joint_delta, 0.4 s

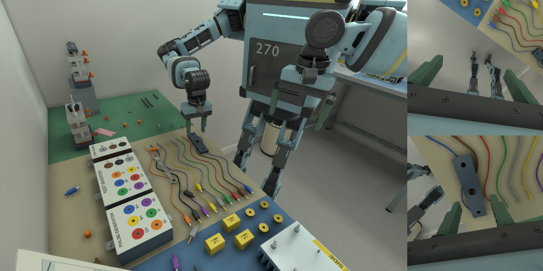R joints 62 40 -75 112 59 -91 7, 376 -168 65, 0 0 -100, 87 -49 0, 51. L joints 95 44 -78 117 -90 99 -107, 393 180 268, 0 0 -100, 0 -100 0, 110. Torso joints 506. Base. Camera 927 285 529, -66 -49 -56, -62 78 4

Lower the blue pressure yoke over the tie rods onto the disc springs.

R499488490493493504477500 B500500500
